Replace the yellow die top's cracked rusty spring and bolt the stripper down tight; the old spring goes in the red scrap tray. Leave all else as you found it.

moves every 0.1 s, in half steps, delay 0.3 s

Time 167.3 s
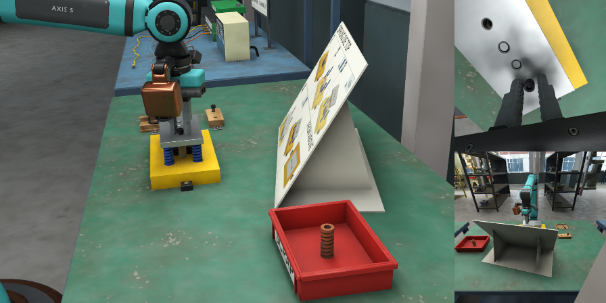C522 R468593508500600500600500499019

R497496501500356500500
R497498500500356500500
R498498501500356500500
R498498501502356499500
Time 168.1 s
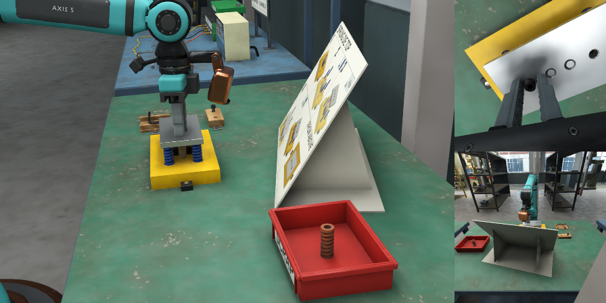C522 R469593508500600500491500600019

R497498500500356500500
R497496500500356500500
R497496499500356500500
R498498501500356500500
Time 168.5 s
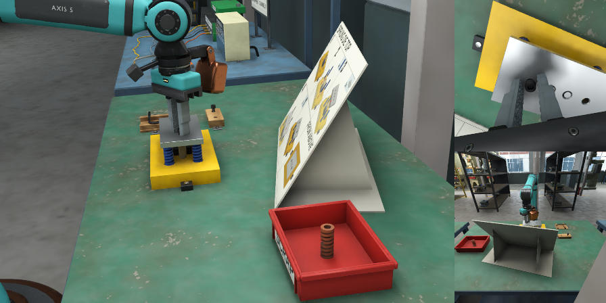C522 R468593508500600500420500560019

R498498500500356500500
R498498500500356502500
R498496499499356502500
R497498501499356502500
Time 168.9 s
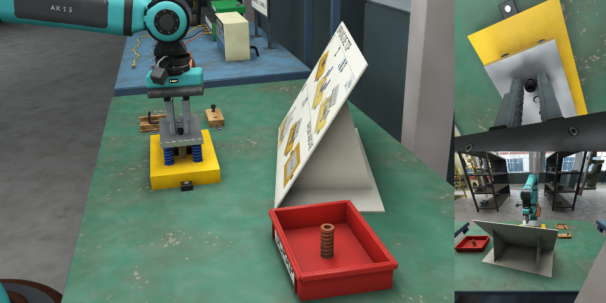C522 R468593508501600500402500482019

R499498502500364500500
R498498501500402500500
R498496501500446500500
hold
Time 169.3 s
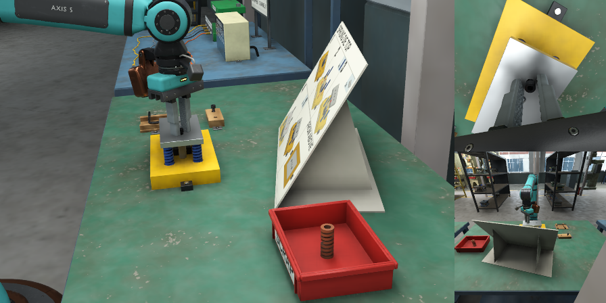C522 R468593508500600500447500415019

hold
hold
hold
R498498500500548500481
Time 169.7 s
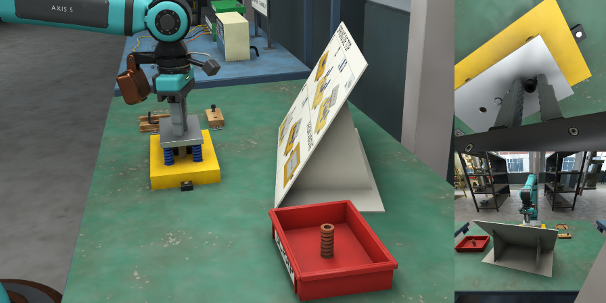C522 R469593508500600500478500402019

R498498500500594500500
R498498501500632500500
R497498499500642500500
R497498500500644500500
